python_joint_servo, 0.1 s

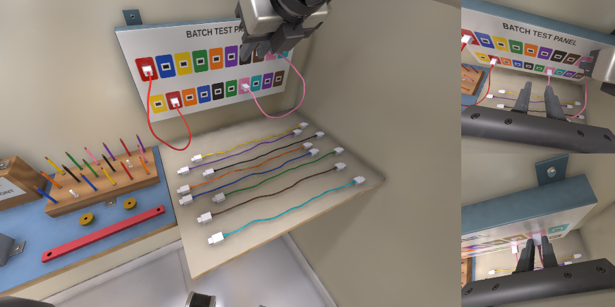R joints 110 12 -99 53 104 -63 9, 655 -31 258, 50 32 -81, 54 -84 0, 15. L joints 133 3 -109 89 -90 92 -72, 494 25 290, 62 36 -69, 51 -86 1, 26. Torso joints 370. Base. Head 9 46. Camera 116 10 395, 69 11 -71, 15 -99 0
right.servo_j([1.927, 0.215, -1.721, 0.924, 1.807, -1.100, 0.150])
right.gripper.move(0.015)
left.servo_j([2.324, 0.058, -1.906, 1.547, -1.571, 1.608, -1.256])
left.gripper.move(0.026)
torso.move(0.370)
base.move(0.000, 0.000, 0.000)
head.move(0.153, 0.796)

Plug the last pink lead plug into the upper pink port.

right.servo_j([1.910, 0.186, -1.717, 0.878, 1.796, -1.057, 0.135])
right.gripper.move(0.000)
left.servo_j([2.317, 0.064, -1.912, 1.543, -1.576, 1.600, -1.263])
head.move(0.151, 0.793)
